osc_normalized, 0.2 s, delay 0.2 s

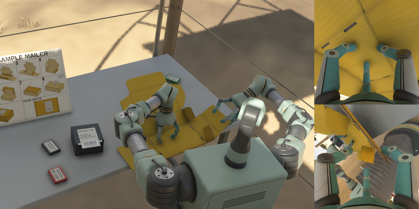R 531 -300 95, -7 76 -64, -89 -34 -30, 75, tips 0 -45 147, 40 24 147, -39 22 147. L 557 -37 19, -3 -8 -100, 98 18 -5, 56, tips 0 36 146, 32 -18 146, -31 -18 147. Base. Camera -678 631 1291, 71 -35 -62, -35 -93 12

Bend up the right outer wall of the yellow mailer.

[-0.009, 0.242, 0.071, -0.012, 0.089, -0.017, -0.03, 0.000, 0.000, 0.000, -0.003, -0.007, -0.003, 0.000, 0.000, 0.000, 0.000, 0.000, 0.000, 0.000, 0.000, 0.000, 0.03, 0.000, 0.001, 0.008, 0.000, 0.000, 0.000, 0.000, 0.000, 0.000, 0.000, 0.000, 0.000]
